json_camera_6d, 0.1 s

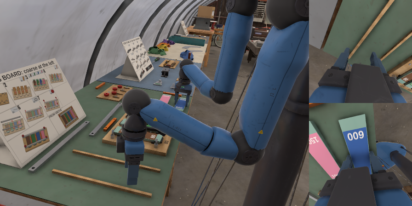R 156 1 1390, -9 92 38, 96 19 -23, 53. L -71 205 710, -10 92 38, -19 -39 90, 66. Base. Camera 530, 9 -92 -38
{"right": {"position": [0.156, 0.001, 1.390], "rotation": [0.280, -0.345, 0.896, 0.956, 0.189, -0.226], "gripper": 0.053}, "left": {"position": [-0.071, 0.205, 0.710], "rotation": [-0.976, -0.021, -0.216, -0.191, -0.395, 0.899], "gripper": 0.066}, "base": [0.000, 0.000, 0.000]}

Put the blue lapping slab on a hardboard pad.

{"right": {"position": [0.157, -0.014, 1.383], "rotation": [0.274, -0.369, 0.888, 0.956, 0.208, -0.208], "gripper": 0.044}, "left": {"position": [-0.071, 0.205, 0.709], "rotation": [-0.976, -0.021, -0.216, -0.191, -0.395, 0.899], "gripper": 0.066}, "base": [0.000, 0.000, 0.000]}
